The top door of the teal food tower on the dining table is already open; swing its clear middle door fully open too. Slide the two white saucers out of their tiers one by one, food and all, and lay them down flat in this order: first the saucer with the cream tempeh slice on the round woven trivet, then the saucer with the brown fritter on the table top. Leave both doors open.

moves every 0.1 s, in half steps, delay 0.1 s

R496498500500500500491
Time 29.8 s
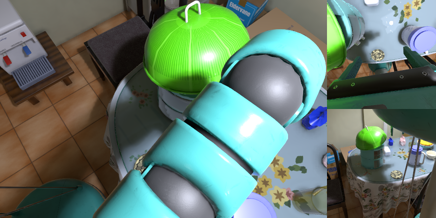C566 R541624295500600500561500421110e504557253

R493506502504502501500
R490516503508504501470
R488522504512506502500
R487520506514506503500
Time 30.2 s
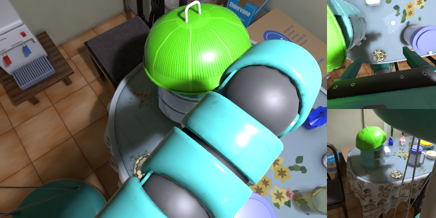C566 R539627296499600505558505419085e503560251

R490518505512506502500
R487518506512506502500
R488516508515504501500e482542491
R489516507515506501474e471558504
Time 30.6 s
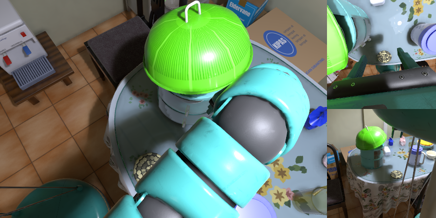C566 R538631297497599513555513418080e502564248

R486520508516508504500e463564514
R486526508518508505500e459564517
R485528507518508505500e463556514
R483528504518510505500e466550511
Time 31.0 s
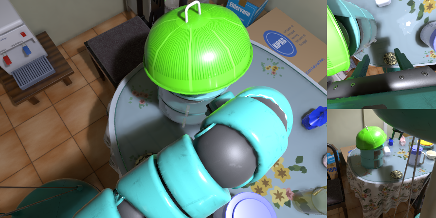C566 R535637298495596528549526417054e492579251

R485526507518510503477e467544509
R481536510528514506500e462562505
R477546515538518508478e458578499
R475552514543522510500
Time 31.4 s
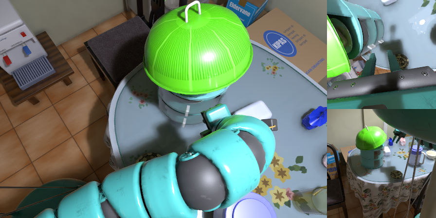C566 R532645300495588548539546420011e483592252

R475550514545522511497
R478546513548522510500
R480542514548524510500e456590468
R481540512548524510500
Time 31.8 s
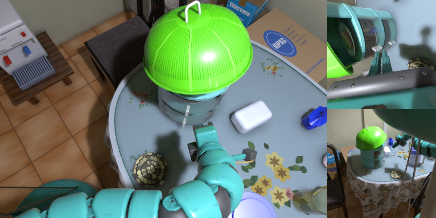C566 R528654303498569572524571433006e476604248

R483536511548524510500
R483532511549524512500
R486532508549524512500
R485526507545520511500
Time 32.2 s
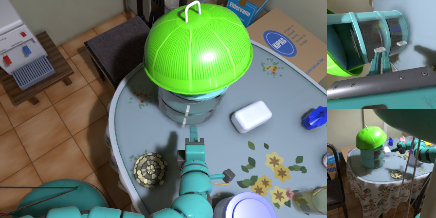C566 R525662305508540591507591459006e467620241

R490520505538518508500
R491514501528514504500
R493508502520510503500
R498504499510506502500
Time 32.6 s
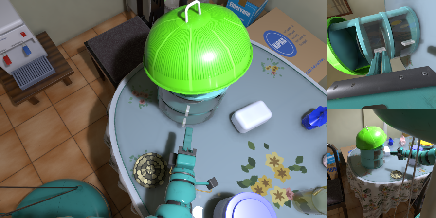C566 R523667306519515597498599485006e461632236

hold
hold
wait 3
R496498500
R493498502
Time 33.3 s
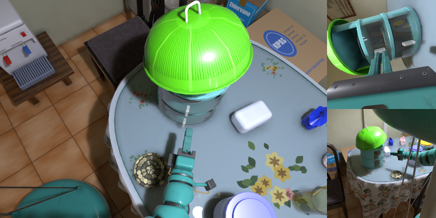C566 R523667306520514597497599486006e461633235

hold
hold
hold
R503498514
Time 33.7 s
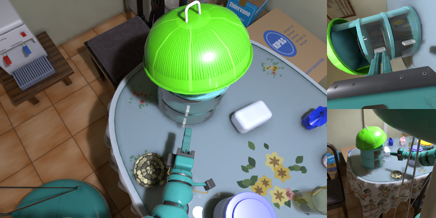C566 R522667306519514597497599486006e461633236

R508496529
R511496534
R511496534
R513494535
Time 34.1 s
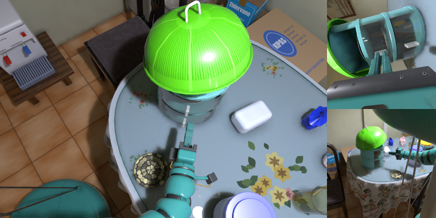C566 R525667313519514597497599487006e466632234

R508498535e548490469
R500502534e538494484
R494500534e511498511
R481494527500502500500e472506534
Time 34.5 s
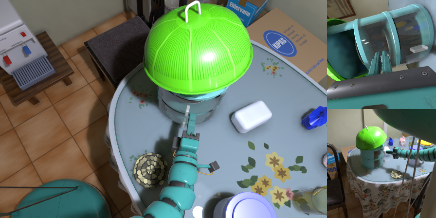C566 R526667319519514597497599487006e473631230

R476498512500504500500e445512543
R476496506500506500500e439508548
R470498506500508500500e437504547
R460500510501512498500e425500557
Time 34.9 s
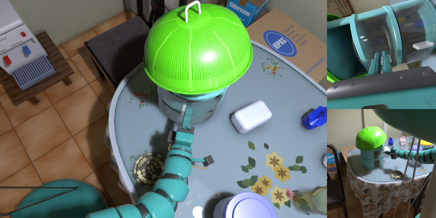C566 R522667323521514597497599486006e464632239

R448500519501514498500e412496563
R441500525500516500500
R442498529500518500500
R444498534500518500500
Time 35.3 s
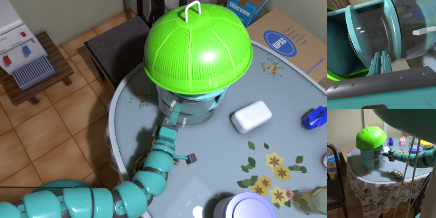C566 R513667326530514594496599487006e446631251

R446500540500518500500
R451500545500518500500
R454498549501516498500
R459498551500516500500
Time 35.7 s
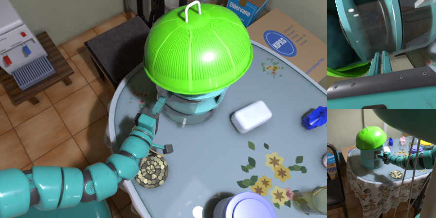C566 R502667334542514590494599487006e430627262

R464498555500518500500
R468498561500518500500
R475500559498516499500
R483500562498514499500
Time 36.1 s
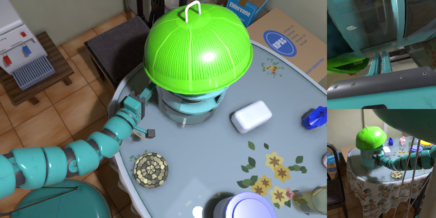C566 R494667348554514583492599489006e421624272

R488502560500516500500
R495498558500514500500
R498498555500512500500
R505498543500510500500
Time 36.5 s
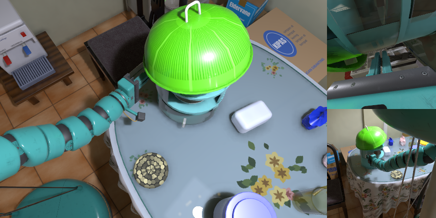C566 R492667361563514576491599489007e422622283

R506498534500508500500
R506502524498506499500
R506498519500504500500
R504496517500504500500
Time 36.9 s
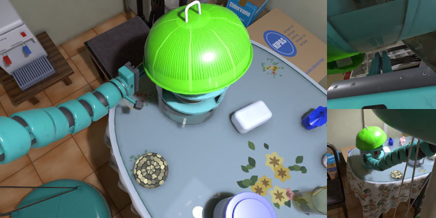C566 R494667368568514572491599490006e425621289

R503496514500504500500
R501498509
R501498503
hold
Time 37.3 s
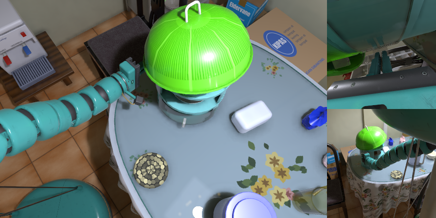C566 R495667370570514570490599490007e427620291

hold
R490500488500498500500
R481500471500496500500
R477496455500494500500e465484485
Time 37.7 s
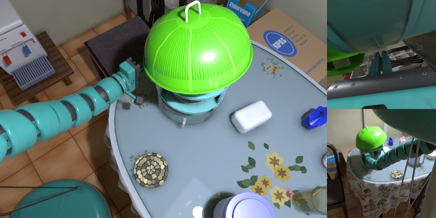C566 R493667369569514571490599490006e424620289

R475494441500492500500e468474490
R476494433500488500504e471474476
R483494425499484502500e483484461
R493490418499482502507e495488456
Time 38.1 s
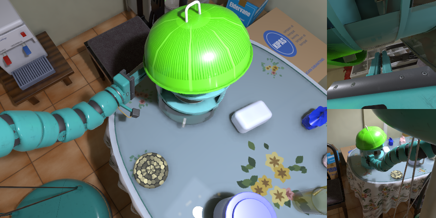C566 R489666356562514577491599489006e418615283

R503486418500482500500
R512484423498480499500
R516486429497480501500e518502447
R516486446497486503500e503524448
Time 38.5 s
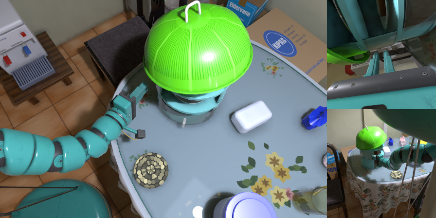C566 R490664339550516585492599486013e421614273

R520480465500490500500e503526458
R521478472500490500500e517512472
R520484469500490500500e520508475
R520484469498490499500e520510475
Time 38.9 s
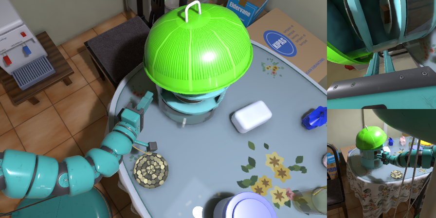C566 R494660331542518589492598484013e423617265

R533474463497486501500e540504473
R559460452495480502500
R579454455493478502500
R589452469493480502500
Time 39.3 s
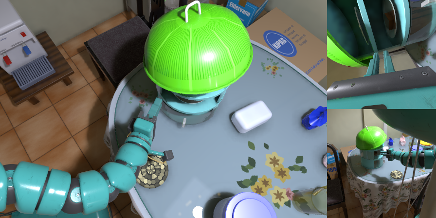C566 R504654322530521593493598480013e437617259

R580458492493482502500
R569468511495486502500e590510466
R544482525496492500500e561522474
R521492534e532518489
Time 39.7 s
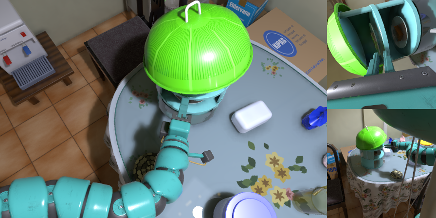C566 R521646322519526595494597475013e456618252

R508498535e516514497
R502502533e513516499
R502500522e511510498
hold
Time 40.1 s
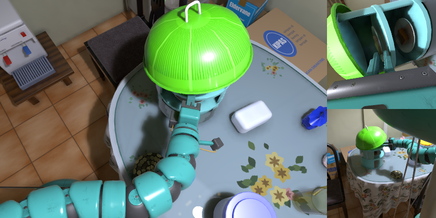C566 R523646329518526595495597474013e459620252

hold
hold
hold
R497500501
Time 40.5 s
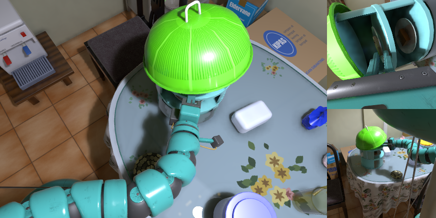C566 R524647329518526595495597474013e459620252

hold
R497502501
R497502501
R498502499
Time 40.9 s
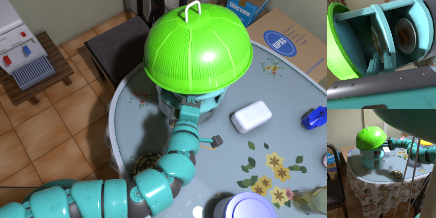C566 R524647330519526595495597474013e459621252

R498504499
R496504500
R497498501
hold
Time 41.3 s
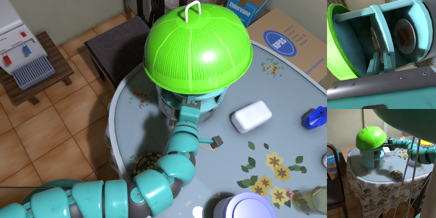C566 R524648329519526595495597475013e459621251

hold
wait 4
R495498507
R497496514
R499496521
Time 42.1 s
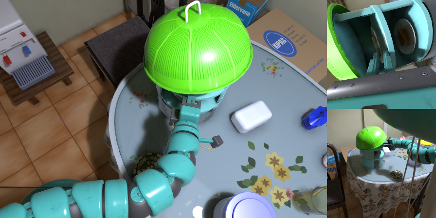C566 R524648330519526595495597474013e460621252

R500498523
R500498522
R501498513500500500487
R500498506
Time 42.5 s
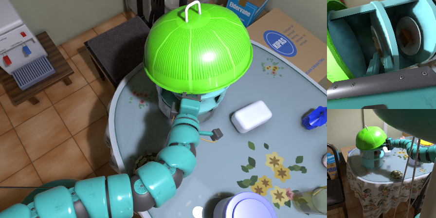C566 R524647335519526595495597474014e462620252

hold
hold
hold
hold
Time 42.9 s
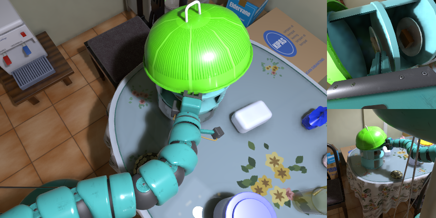C566 R525648335518526595494596474003e463620252

R496496500
R496494500
R495492496
R495490490
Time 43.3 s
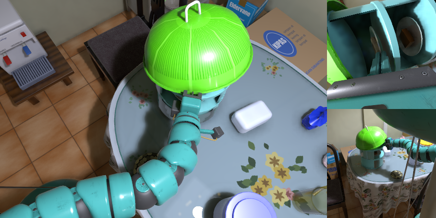C566 R524647335518526595494596474003e462620252

R496490483
R496490481
R495494485
R497496492
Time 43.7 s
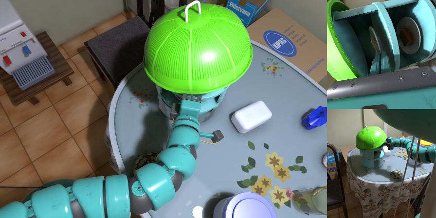C566 R524646332518526595494596474003e459620253

hold
hold
hold
hold
hold
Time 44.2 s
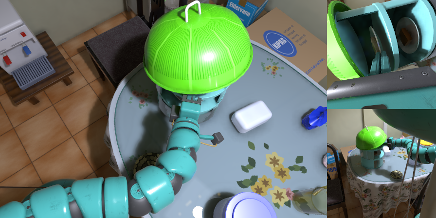C566 R524646331518526595494596474003e460620252

R498496499503500499500
hold
hold
hold
R493496489500502500500
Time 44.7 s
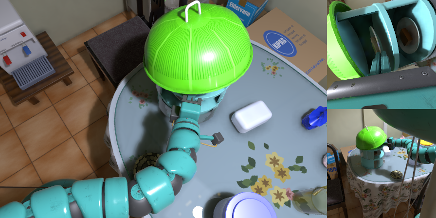C566 R524646331518526595495597475003e460620252

R490496475498506499500
R485498460498510499500
R477500448497510501500
R478500440498512499500e445514492
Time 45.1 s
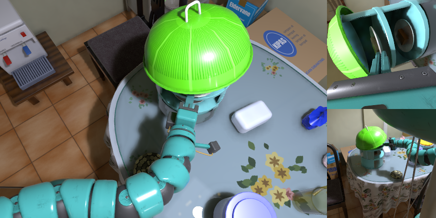C566 R522645324523527593493596474003e454620253

R477500438498516499500e442516491
R475498437498518499500
R473500436499522502500e432506493
R471502436499524502500e426510487
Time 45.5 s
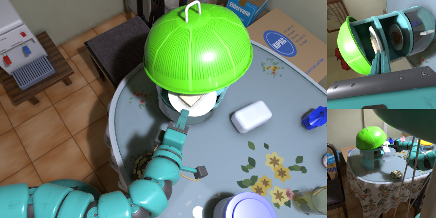C566 R516645308536529588489596473003e437622251

R471500436500526500500e426508487
R467510436500526500500
R461522438500524500500e422512481
R459538444500522500500e425518478
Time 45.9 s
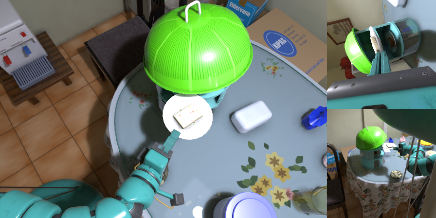C566 R510648293552530580483595475003e421623248

R458550454501520498500e431524480
R458562465500516500500
R459570472500512500500
R458572475500510500500
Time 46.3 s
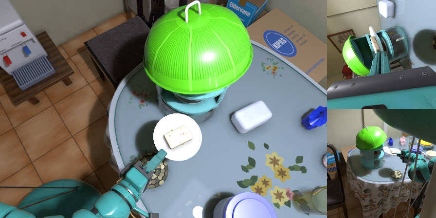C566 R503658286561530574481595477003e411627245

R458572475498510499500
R460570476498508499500
R459570478500508500500
R461566479500508500500
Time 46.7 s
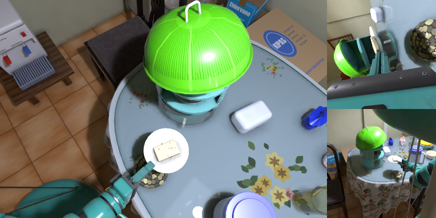C566 R494674281566530569480596478003e401635241

R464566478499510502500
R465560478499508502500
R468554482497506503500
R472552485497506503500
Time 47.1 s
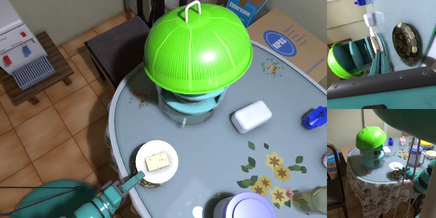C566 R486690276570531564477595479003e393642236

R476546484497506503500
R479540488497506503500
R485532494
R493524497
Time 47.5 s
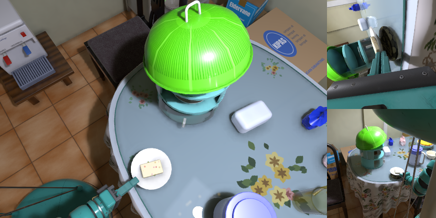C566 R482699273572534561474594478003e391644235

R497518497500500500500
R498510499
R497502503499500502513
R497500503
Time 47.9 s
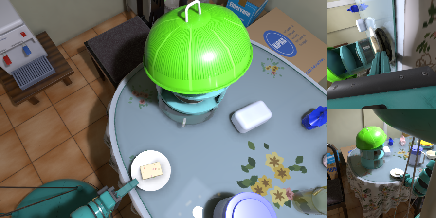C566 R482702272572534560474594478003e391646235

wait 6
R499500502
hold
R499500502
hold
hold
R488498491
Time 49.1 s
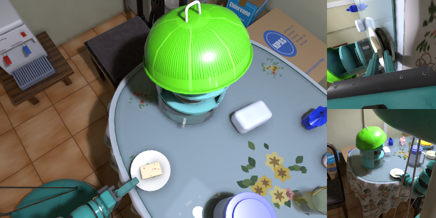C566 R482702273572535560473594478016e391646235

R480492484
R478468485
R486444491499498497500
R507428509500494496500
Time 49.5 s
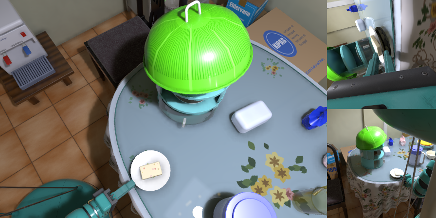C566 R478699270571535561473594478016e387644234

R527426531501488496500
R550442555503478499500
R567460570503470499500
R575472580503466497500
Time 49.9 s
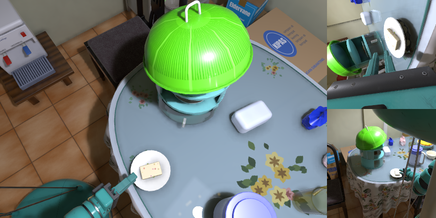C566 R483685276566534567476594475016e391639236

R576472580503466497500
R574470582503466497500
R572472581503466499500
R572472576501466498500
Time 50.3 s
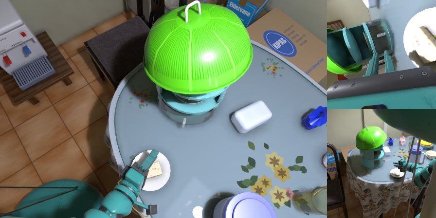C566 R499680294548531582484595473016e416642236

R569474573501466498500e639486510
R562474568501470498500
R556476566503474499500
R543484561500480500500
